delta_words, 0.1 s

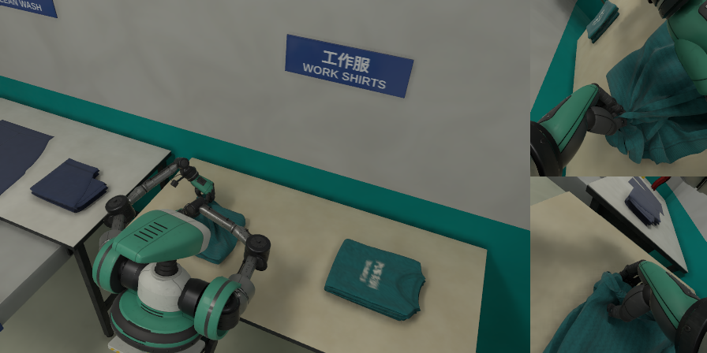R -347 1504 1384, 0 100 0, -87 0 49, 46, tips 15 17 124, 21 77 125, 4 79 125, -12 78 122, -28 80 109. L -242 1466 1533, 3 100 7, -93 0 37, 2, tips 15 -35 125, 22 -52 126, 2 -52 126, -13 -48 122, -28 -49 110. Base. Camera 2336, 1 65 76, 100 -2 0

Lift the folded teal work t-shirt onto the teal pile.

R left 3 away 1 close 17t500510498i500492499m500493499r500493500l500493500 L right 0 close 2t507454473i496527486m503514493r500500499l501499500 B500500500
